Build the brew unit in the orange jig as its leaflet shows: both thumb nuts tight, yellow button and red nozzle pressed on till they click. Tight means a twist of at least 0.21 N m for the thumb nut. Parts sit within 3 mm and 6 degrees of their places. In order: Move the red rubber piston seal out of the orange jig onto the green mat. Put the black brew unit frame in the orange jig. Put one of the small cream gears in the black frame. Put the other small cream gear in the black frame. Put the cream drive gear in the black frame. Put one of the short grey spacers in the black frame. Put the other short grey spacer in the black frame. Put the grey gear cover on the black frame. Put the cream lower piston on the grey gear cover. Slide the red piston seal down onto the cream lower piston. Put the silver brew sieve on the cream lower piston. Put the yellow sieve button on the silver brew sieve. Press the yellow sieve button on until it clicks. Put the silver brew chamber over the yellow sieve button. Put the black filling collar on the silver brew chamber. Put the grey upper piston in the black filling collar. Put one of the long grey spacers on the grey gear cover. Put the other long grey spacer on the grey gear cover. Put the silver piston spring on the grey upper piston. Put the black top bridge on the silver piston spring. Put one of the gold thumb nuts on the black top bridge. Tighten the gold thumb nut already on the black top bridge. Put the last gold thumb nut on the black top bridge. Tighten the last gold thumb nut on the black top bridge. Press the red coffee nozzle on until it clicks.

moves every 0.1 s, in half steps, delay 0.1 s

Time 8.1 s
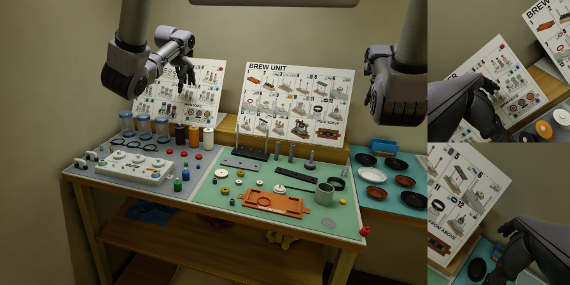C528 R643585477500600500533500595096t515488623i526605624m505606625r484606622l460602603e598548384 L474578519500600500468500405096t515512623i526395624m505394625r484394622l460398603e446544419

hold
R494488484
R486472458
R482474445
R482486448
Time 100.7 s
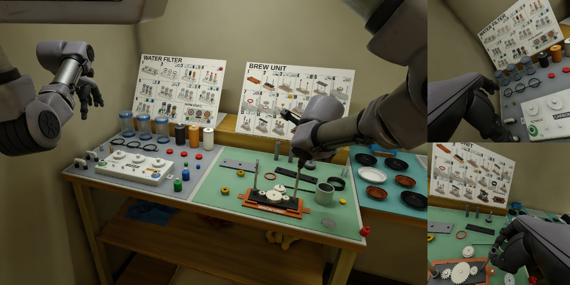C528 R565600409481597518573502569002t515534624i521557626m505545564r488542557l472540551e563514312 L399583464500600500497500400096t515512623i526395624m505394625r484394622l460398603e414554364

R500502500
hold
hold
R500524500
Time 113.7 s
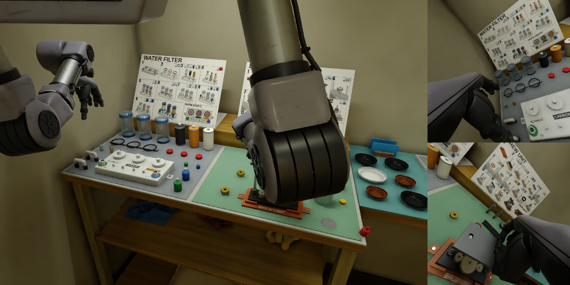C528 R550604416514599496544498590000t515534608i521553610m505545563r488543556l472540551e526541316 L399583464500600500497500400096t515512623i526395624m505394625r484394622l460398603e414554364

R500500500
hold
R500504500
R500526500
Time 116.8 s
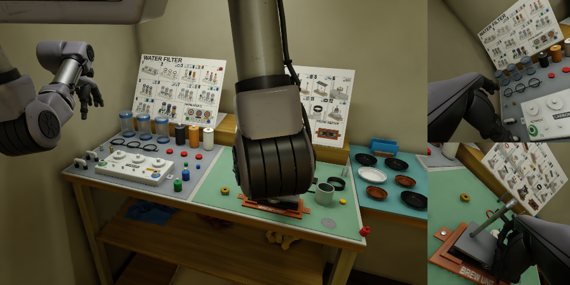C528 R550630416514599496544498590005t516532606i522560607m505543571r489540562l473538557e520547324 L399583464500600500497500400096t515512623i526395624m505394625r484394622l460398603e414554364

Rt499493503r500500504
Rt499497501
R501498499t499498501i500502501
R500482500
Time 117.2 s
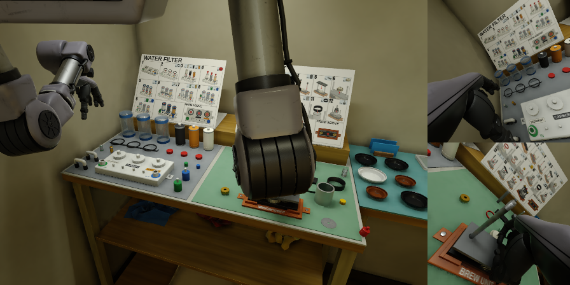C528 R550630416514599496544498590014t515526608i523566609m505543575r489540566l473538559e520546324 L399583464500600500497500400096t515512623i526395624m505394625r484394622l460398603e414554364

R500460500
R500434500t501501500
R500414500i500499500
R500404500
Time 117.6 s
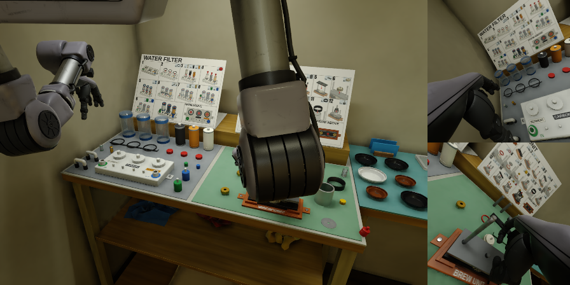C528 R550616416514599496544497590014t516526609i523567610m505543575r489540566l473538559e523543319 L399583464500600500497500400096t515512623i526395624m505394625r484394622l460398603e414554364

R500404500
R500420500
R501438501
R500468500
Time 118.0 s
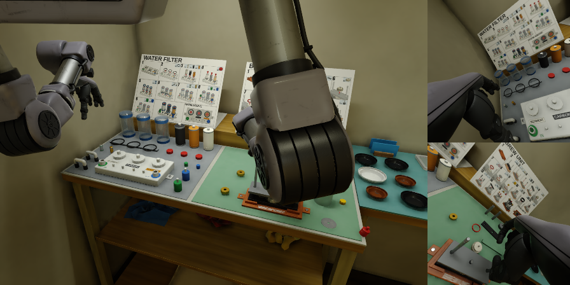C528 R550599416514599496544497590013t516527609i523566610m505543575r489540566l473538559e528540315 L400583464500600500497500400096t515512623i526395624m505394625r484394622l460398603e414554364

R500490500
hold
hold
hold
Rt500498503i500504505m500500504
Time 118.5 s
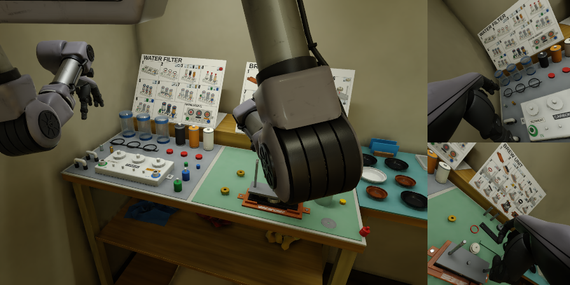C528 R550597416514599496544498590013t516527609i523566610m505543575r489540566l473538559e528539315 L399583464500600500497500400096t515512623i526395624m505394625r484394622l460398603e414554364

Rt499488512i501517514m500503520
Rt499474515i502530514m500524541
Rt500469510i503529508m500555543
Rt500475502i502521500m500551526
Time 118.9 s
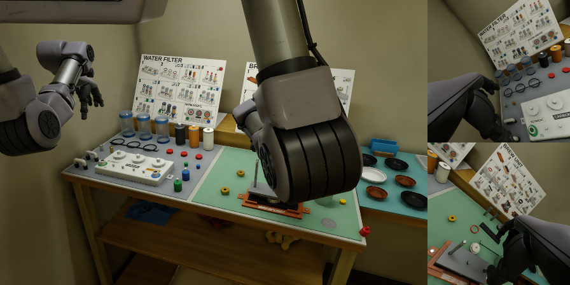C528 R550597416514599496544498590066t515501624i525597626m505568619r489540566l473538559e528539315 L400583464500600500497500400096t515512623i526395624m505394625r484394622l460398603e414554364

Rm500535507
Rm500516500
Rt500498500
hold
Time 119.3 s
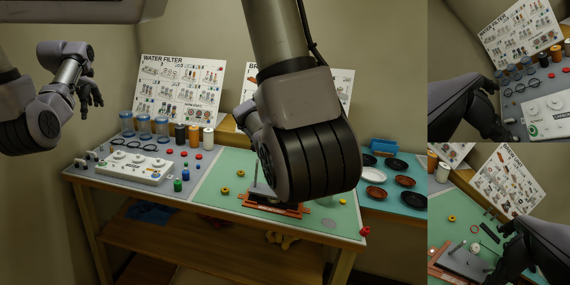C528 R550597416514599496544498590096t515488623i526606624m505606626r489540566l473538559e528539315 L400583464500600500497500400096t515512623i526395624m505394625r484394622l460398603e414554364

R501500501500504500500t500506502i500498501m500498500
R504496507501518501500t500510501i499495501m500494500
R507492513501530501500t500512501i499492501m500491500
R508492514501536501500t500510500i499491500m500490500
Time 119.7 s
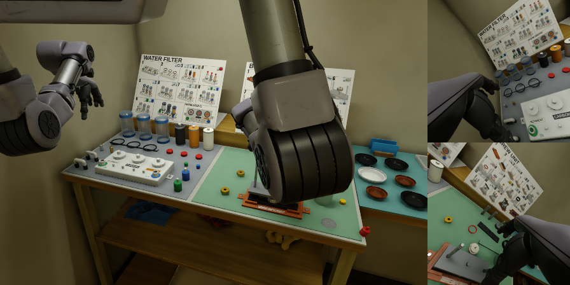C528 R551597417513599495555497584089t515496624i525600626m505600625r489540566l473538559e525542318 L399583464500600500497500400096t515512623i526395624m505394625r484394622l460398603e414554364

R508496514501538501500i499491500m500490500
R508500514501540501500i499490500m500490500
R508504514500540503500t500502498i499490500m500490500
R508508514500540503500t500505500i499490500m500494500
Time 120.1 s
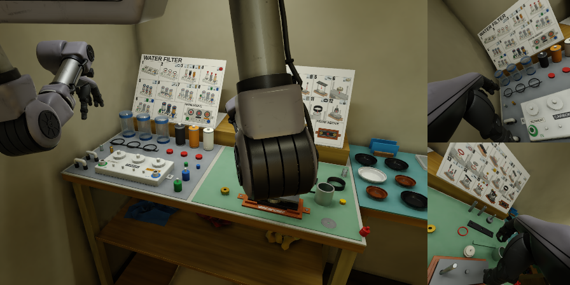C528 R552596420509599492577498564068t515504624i524587626m505587625r489540566l473538559e520548326 L399583464500600500497500400096t515512623i526395624m505394625r484394622l460398603e414554364

R508512514500538500500i500496500m500495500
R508518514500536500500t500505500i500497500m500496500
R508524514501538501500
R508534514501538501500t500503500
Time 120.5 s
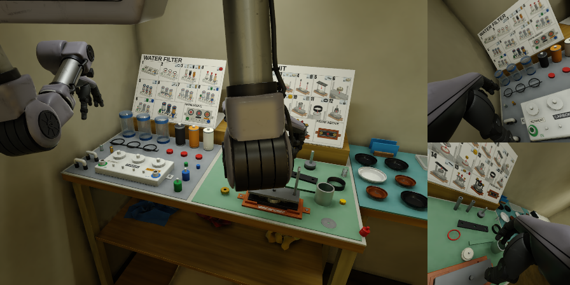C528 R554600423505599491592499539056t515510625i524581625m505581625r489540566l473538559e516552336 L399583464500600500497500400096t515512623i526395624m505394625r484394622l460398603e414554364

R508542514501538501500t500501500i500499500m500499500
R507552513501538501500t500506499i500496499m500496499r500500499l500500499
R508562512503538500500t500502500i500499500m500499500r500500499l500500501
R509566513503538500500i500501500m500501500r500500501
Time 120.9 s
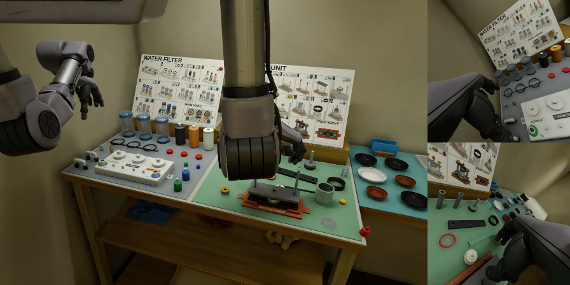C528 R556612426501600492599499511049t515514624i523578625m505578625r489540565l473538559e515554347 L399583464500600500497500400096t515512623i526395624m505394625r484394622l460398603e414554364

R508568514501538501500r500500501l500500501
R507568513501532501500
R504564507500524500500
R503538503501514499500
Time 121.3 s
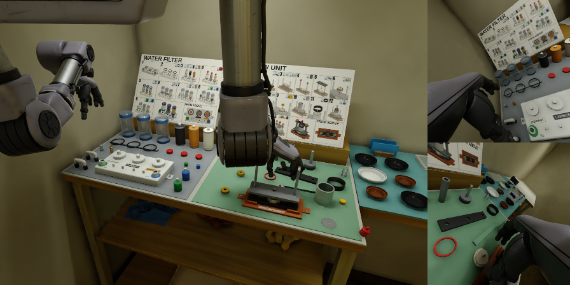C528 R557627429499600492599500487053t515513625i524580625m505580625r489540566l473538560e515556359 L400583464500600500497500400096t515512623i526395624m505394625r484394622l460398603e414554364

hold
R500500500500500500500
hold
R500504500
R501522504
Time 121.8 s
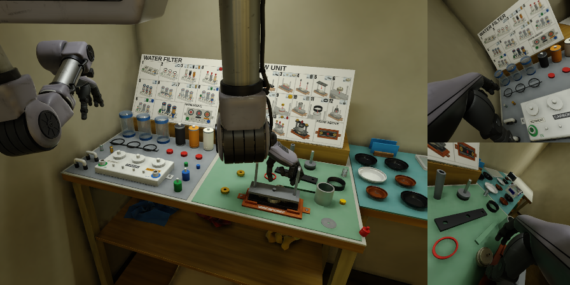C528 R557628429499600493599500484053t515513625i524580625m505580625r489540566l473538560e515556360 L399583464500600500497500400096t515512623i526395624m505394625r484394622l460398603e414554364

R502540509
R501542507
R500538503
R500524500
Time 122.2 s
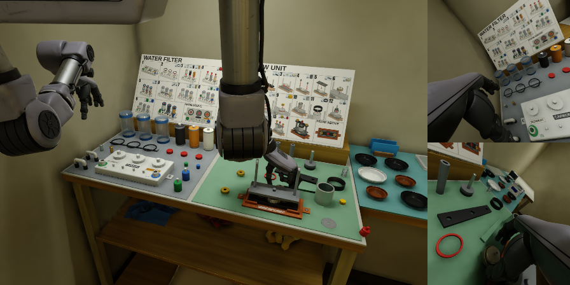C528 R557636430499600493599500484053t515513625i524580625m505580625r489540566l473538560e514556365 L399583464500600500497500400096t515512623i526395624m505394625r484394622l460398603e414554364

R500510500
hold
Rt500502500i500498500m500498500
Rt500506500i500495500m500495500
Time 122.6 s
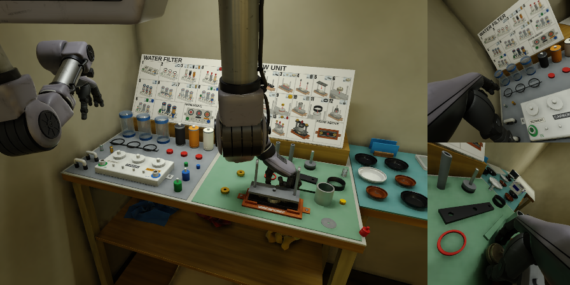C528 R557638430499600493599500484052t515513625i523580625m505580625r489540566l473538560e514556365 L400583464500600500497500400096t515512623i526395624m505394625r484394622l460398603e414554364

hold
Rt500505500i500495500m500495500
Rt500504500i500495500m500495500
Rt500504500m500495500
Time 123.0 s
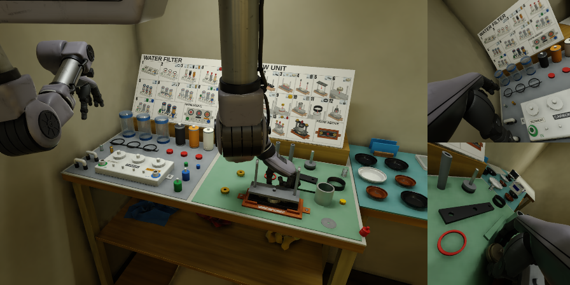C528 R557638430499600493599500485041t515519625i523575625m505573625r489540566l473538560e514556365 L400583464500600500497500400096t515512623i526395624m505394625r484394622l460398603e414554364

Rt500505500i500495500m500495500
Rt500500499i500495500m500501500
Ri500498500m500501500
Rt501510498i500497499m500495498r500500499l500500499
